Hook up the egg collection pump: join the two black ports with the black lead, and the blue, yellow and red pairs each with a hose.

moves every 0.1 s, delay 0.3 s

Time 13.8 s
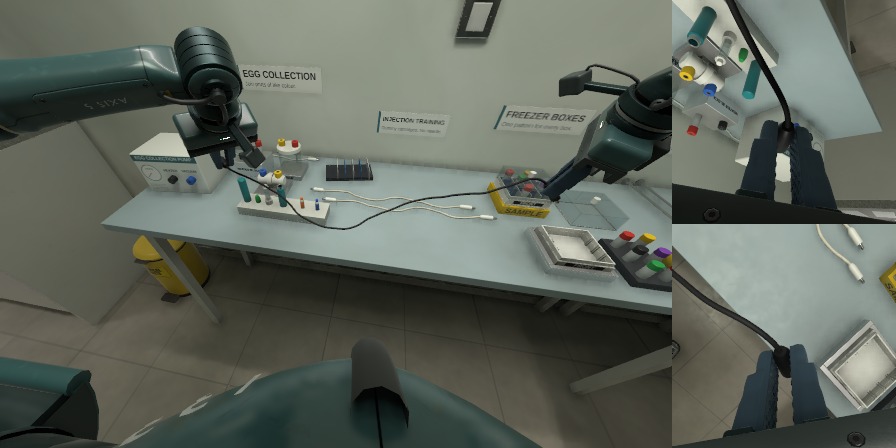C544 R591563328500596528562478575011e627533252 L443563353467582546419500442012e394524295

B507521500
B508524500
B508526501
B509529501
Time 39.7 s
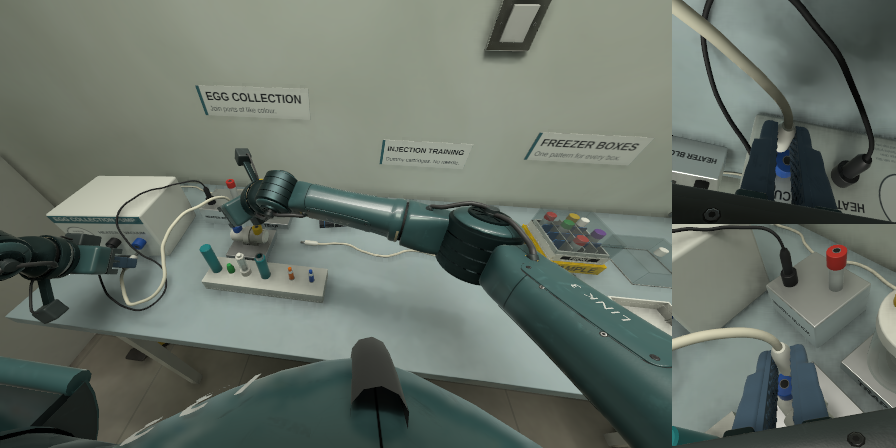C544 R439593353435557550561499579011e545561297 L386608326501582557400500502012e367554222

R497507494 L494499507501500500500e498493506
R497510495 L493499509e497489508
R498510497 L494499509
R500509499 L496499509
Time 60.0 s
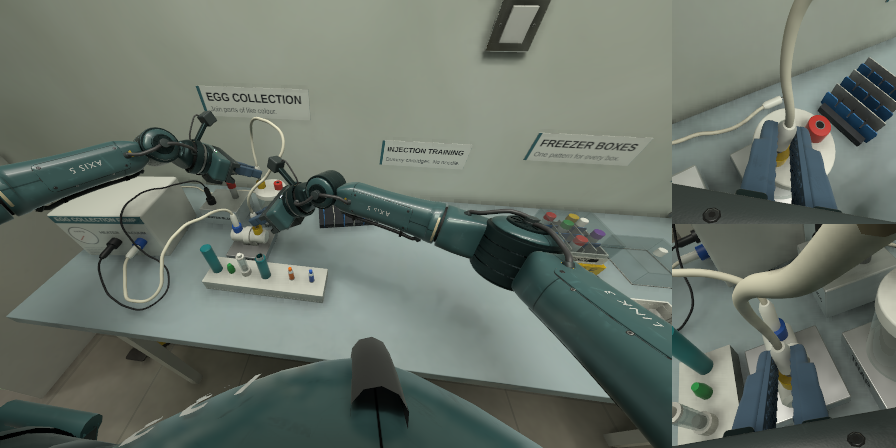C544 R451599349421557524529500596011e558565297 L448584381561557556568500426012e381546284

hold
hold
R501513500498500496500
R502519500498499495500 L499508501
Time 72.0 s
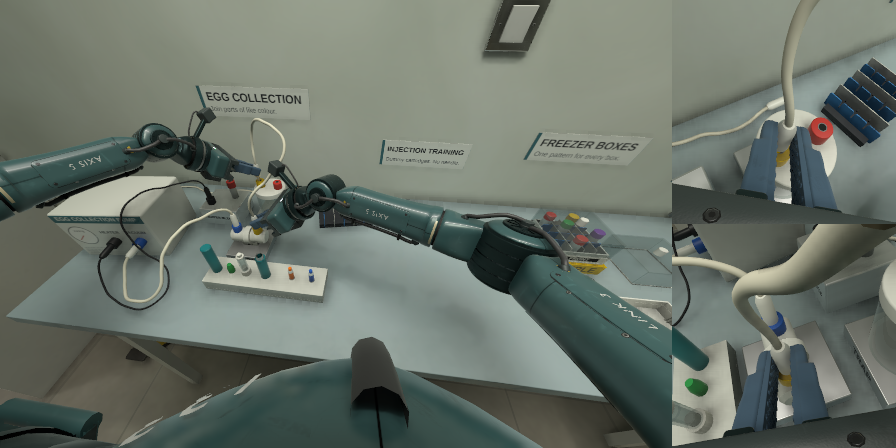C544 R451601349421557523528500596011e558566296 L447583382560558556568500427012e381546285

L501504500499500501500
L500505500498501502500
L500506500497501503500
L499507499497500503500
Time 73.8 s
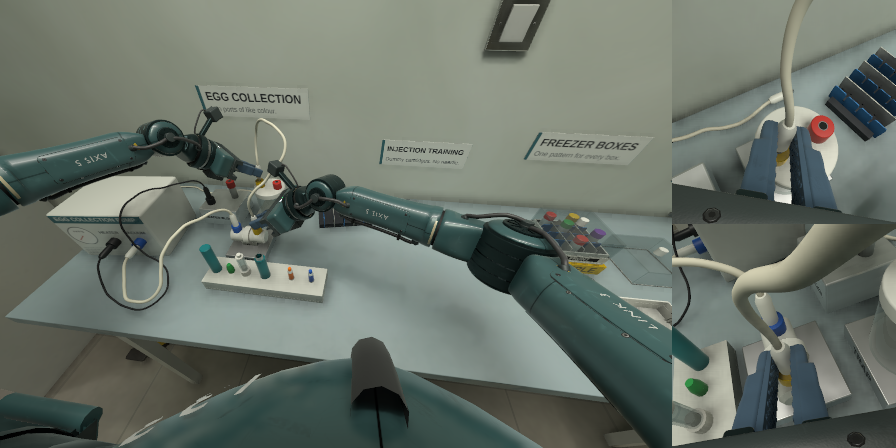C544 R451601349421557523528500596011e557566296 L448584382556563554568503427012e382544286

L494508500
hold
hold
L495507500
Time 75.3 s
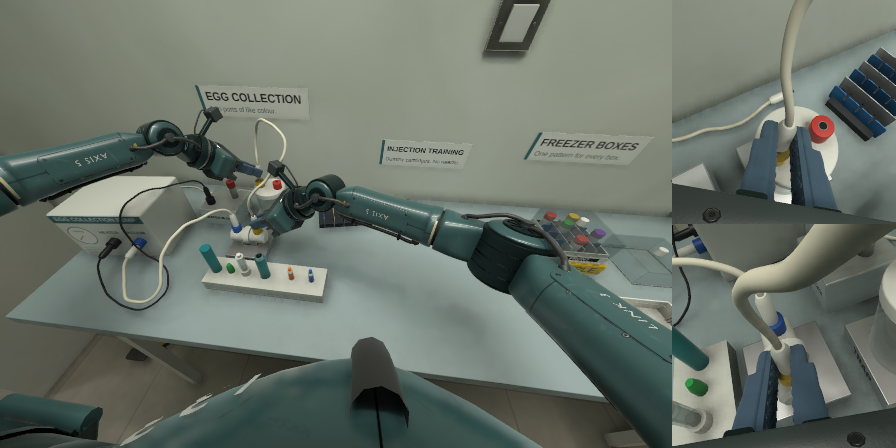C544 R451601349421557523528500596011e557566296 L448584382556563554568503427012e382544286

L496508499
L497508499
L498508500497499502500
L499507501
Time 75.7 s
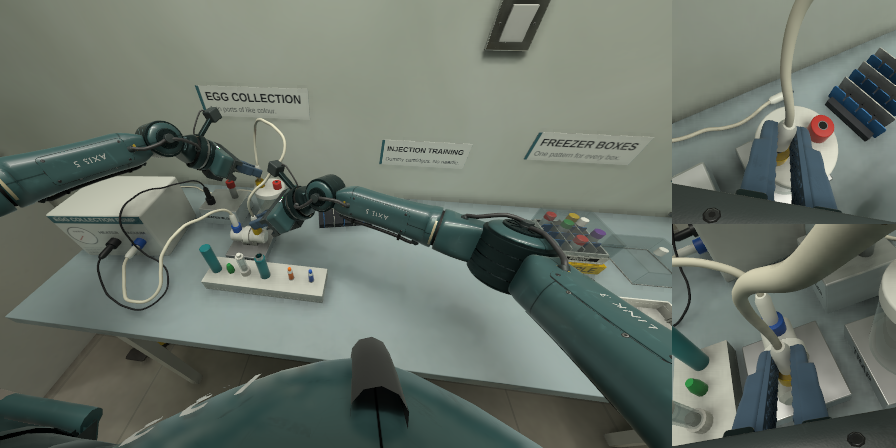C544 R451601349421557523528500596011e557566296 L448584382556563554568503427012e382544286

L499507501
L500507501
hold
hold
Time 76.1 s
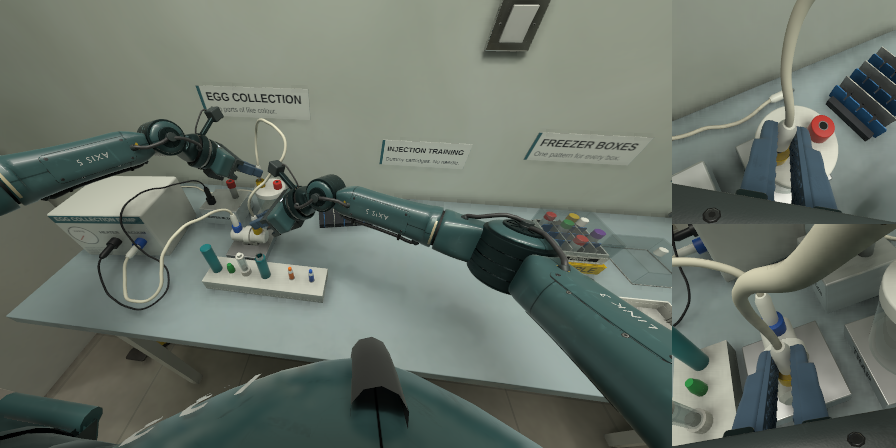C544 R451601349421557523528500596011e558566296 L448584382555564554569502427012e383544287

L499506501
L498506502
hold
L498506503
L497506504
hold
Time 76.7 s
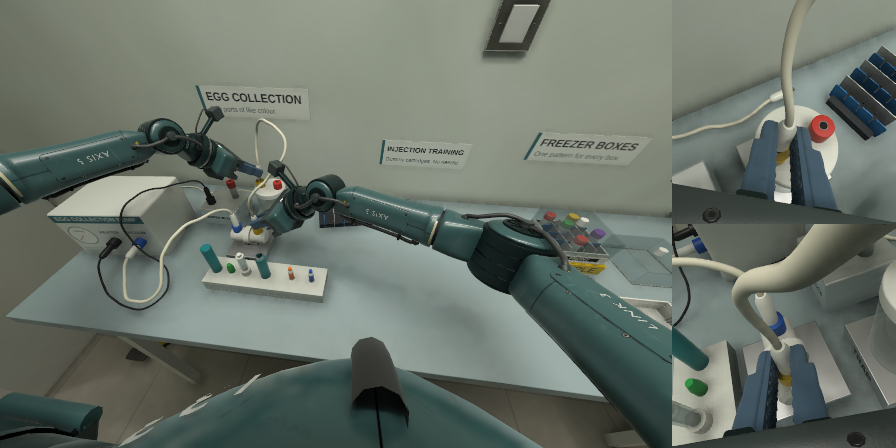C544 R451601349421557523528500596011e558566296 L448584382555564553569502427012e383544287

L497505505
L497505506
L497505507
L498506507500499501500
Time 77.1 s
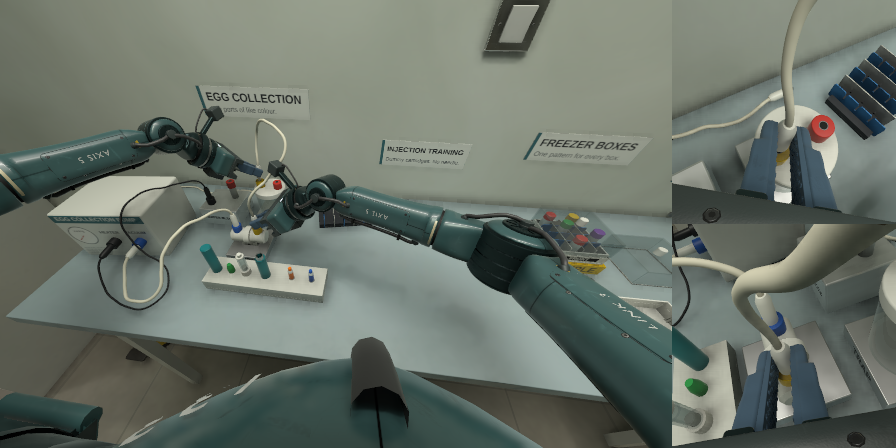C544 R451601349421557523528500596011e557566296 L448584382555565553568501427012e383544288

R500501501 L499502501500500500500
L499502500
hold
hold
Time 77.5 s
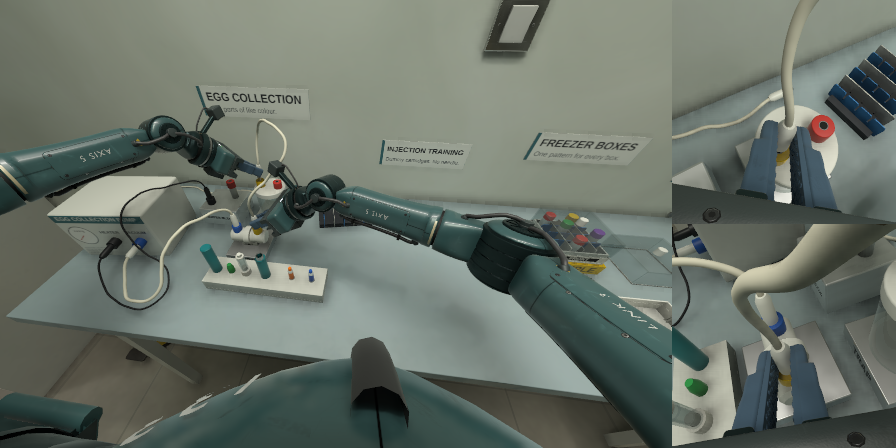C544 R451601350421557524529500596011e558566296 L448584383555565552568500427012e383544288

hold
L499502501502500498500
L499503501503500496500
L498504500504500495500
L498505500504499496500
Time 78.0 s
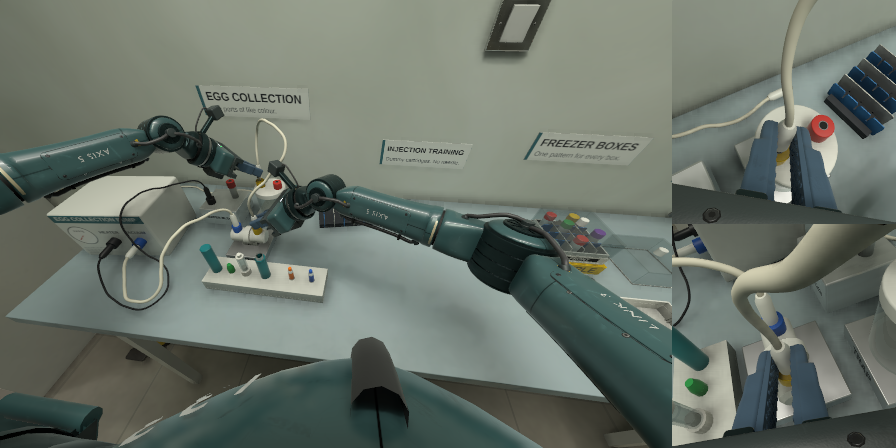C544 R451601349421557523528500596011e558566296 L448584382556565552568500427012e383544287

hold
hold
hold
L499512500498500501500
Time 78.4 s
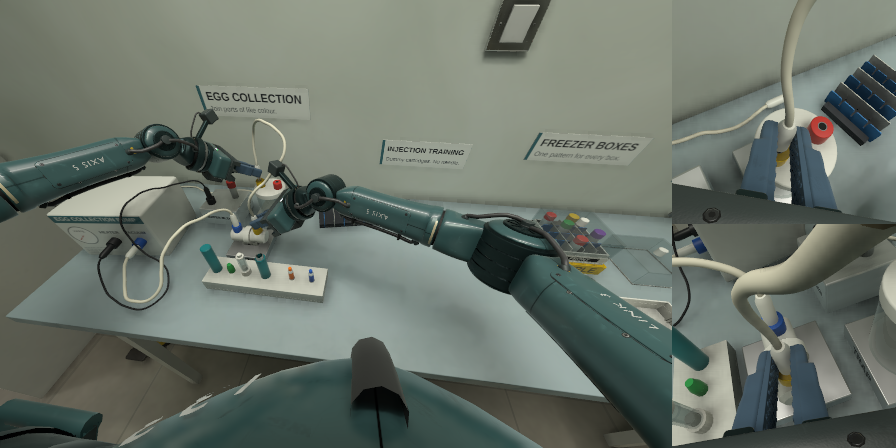C544 R451601349421557523528500596011e558566296 L448584382560557556568500427012e381546285

R499502502 L499518499497501502500
L499525498496501503500
L498529498
L498535497494501504500
L498540496492501505500
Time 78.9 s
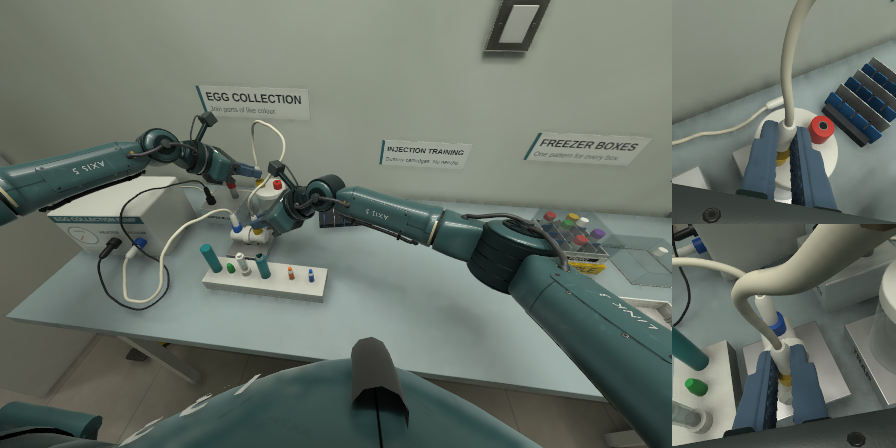C544 R451601349421557523528500596011e557566296 L447585382560557556568500427012e381547285

L497536496
hold
hold
R499501502 L499527498494501504500
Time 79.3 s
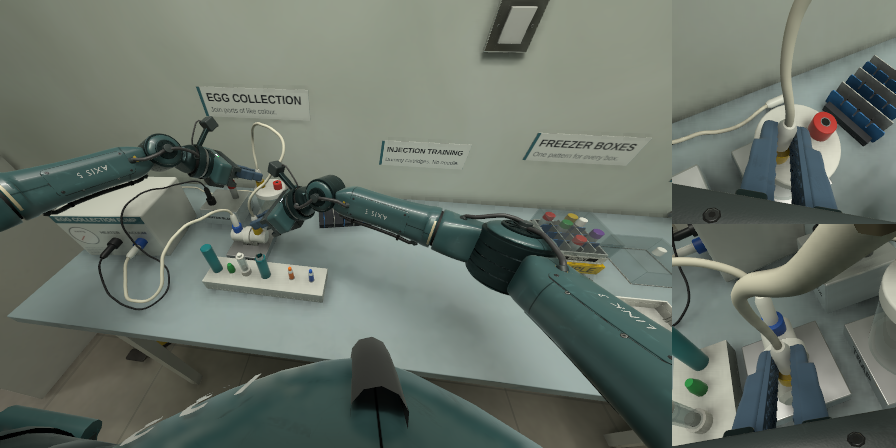C543 R451601350421557524529500596011e557567297 L447587383561556556568500427012e381548286

R499499502 L500518499496500503500
R499498501500500501500 L501508500498500501500
R499497501 L502500502499500500500
L502498502500500500500
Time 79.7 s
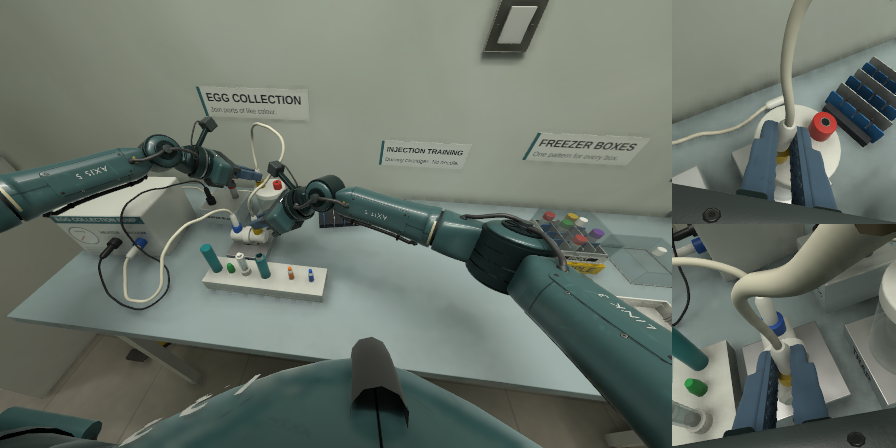C544 R451601350422557524529500596011e557566297 L447586382561555557568500427012e381548285

hold
hold
R499498500500500501519 L501499502501500500519
L500500502
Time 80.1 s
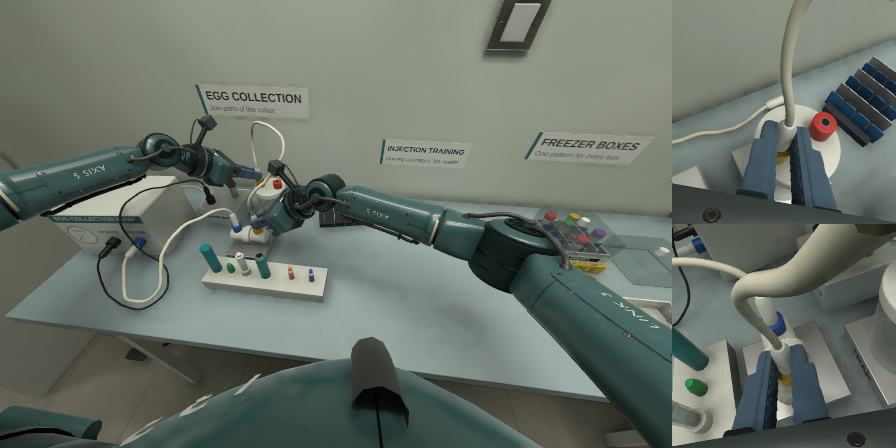C544 R451601349421557523529500596011e558566296 L448586381561556556568500427012e381548284

R501501499500500500500 L499502501500499500500
R503502499 L498501499
R509497498 L494495494
R516489495 L488489489
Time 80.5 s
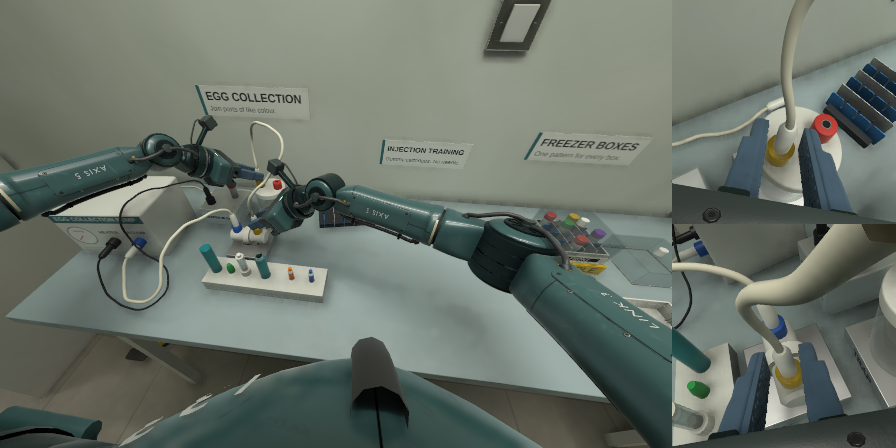C544 R451601349421557523529500596030e558566296 L448586382561555557568500427031e381548284

R528482492500501499500 L481481480500501501500
R538478489500502498500 L476475471499502503500
R547476487498505497500 L473470463498503506500
R553475486497508495500 L473469457497504508500
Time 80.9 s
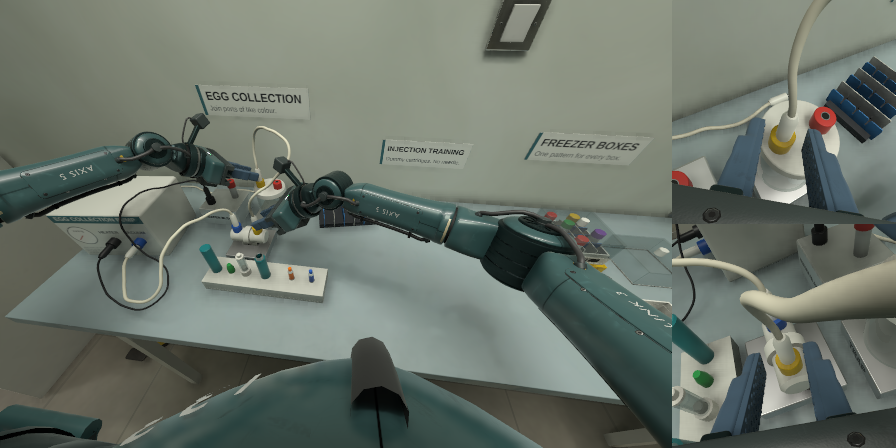C544 R457597347422557524529500596030e566564296 L443582377560556557569500427031e377546279

R558478487496511493500 L475470451496504510500
R561481489496514492503 L479473447496505512500
R563485493494518490500 L489479443496507514500
R562489497494520489500 L497486439495508516500
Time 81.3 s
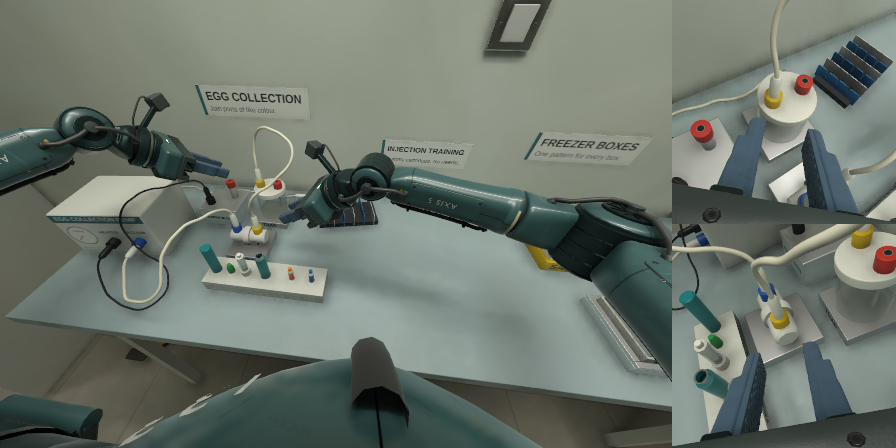C544 R479587342428563530540501592030e586555292 L432570360556564552565505424031e369542264

R550492500495517491500 L502491437494508517500
R535495500496512493500e515483491 L504493440494507516500
R518498500497506496500e506491496 L504495452495506513500
Re501497499 L502497467496504509500
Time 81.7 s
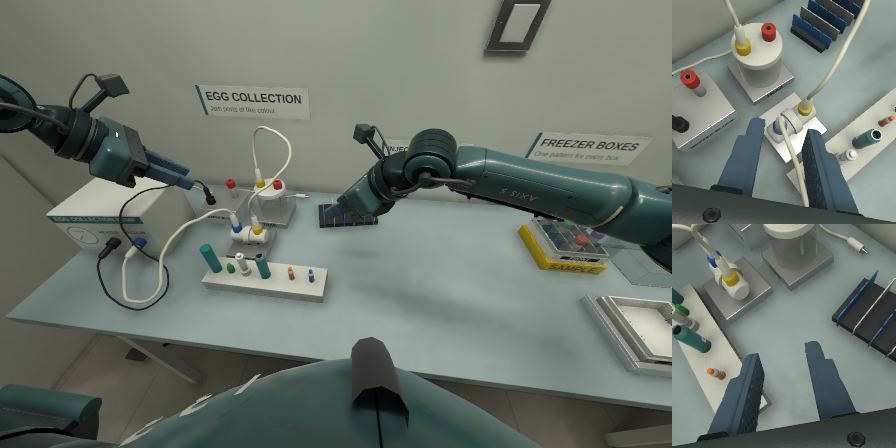C544 R503581340446574542562500579033e601547285 L430563335546578543555513418031e366540251

L501498483498503505500e499498497
Le500502501
hold
hold
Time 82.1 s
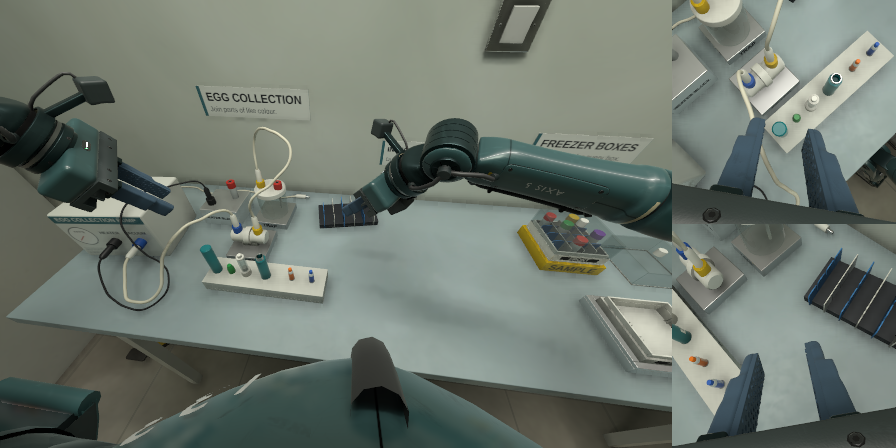C544 R508581340451576542566500575033e603545284 L431562320537585537548517414031e365540246

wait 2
L501500500
hold
L501500499
hold
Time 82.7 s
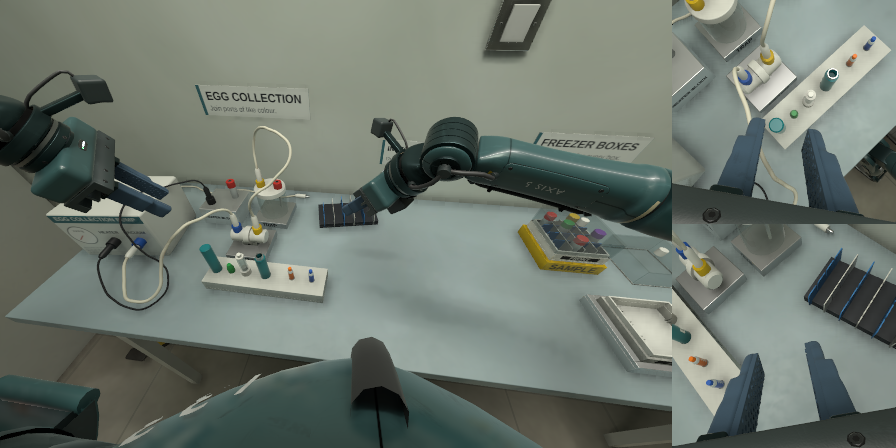C544 R508580339451576542566500575033e603545284 L431562320537586536547516413031e365540247

hold
hold
B504502500
B514508500
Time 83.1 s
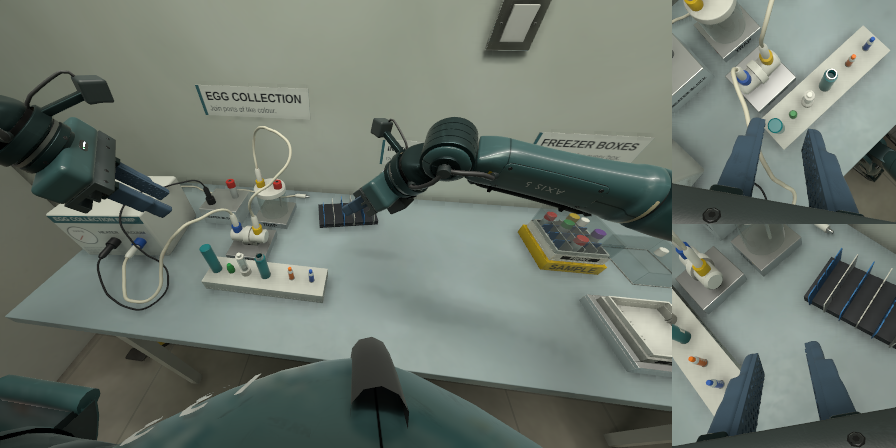C544 R508580339451576542566500575033e603545284 L431562320537586536547516413031e365540247

B528516500
B540522500
B546525500
L500500501 B544524500
B535519500
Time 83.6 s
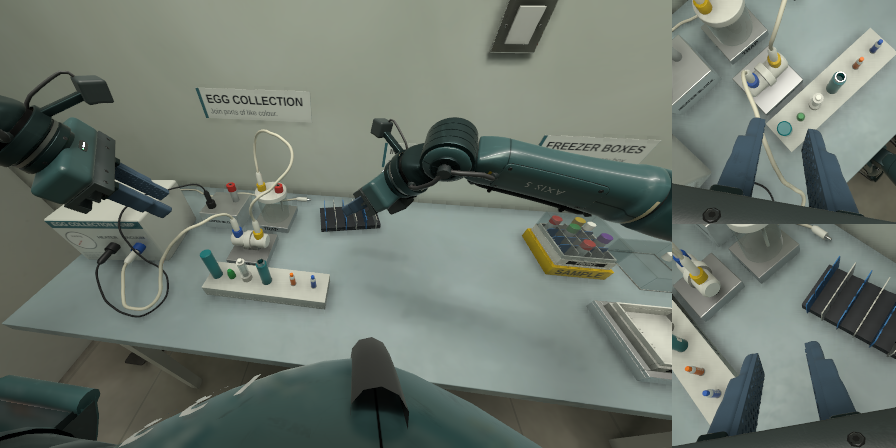C544 R508580340451576543566500575033e601545287 L431561320537586536547517413031e364540250

B520511500
hold
hold
hold
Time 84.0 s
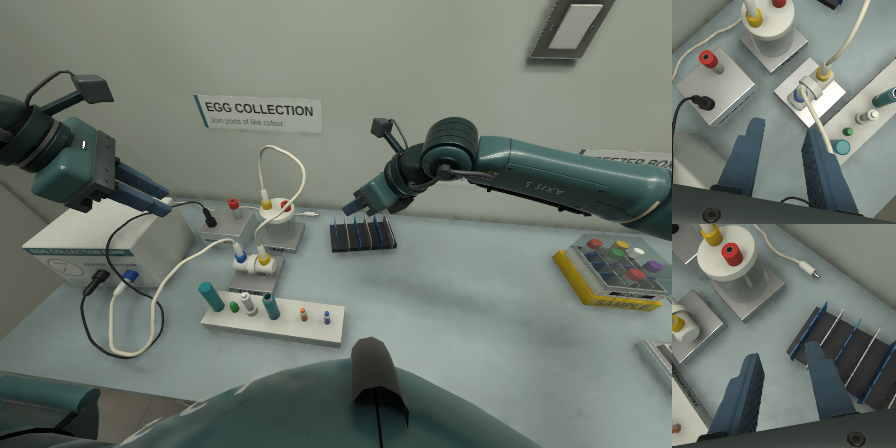C544 R508581339451577542566500575033e603544284 L431562320537586536547516413031e365540247

hold
hold
hold
R496505506
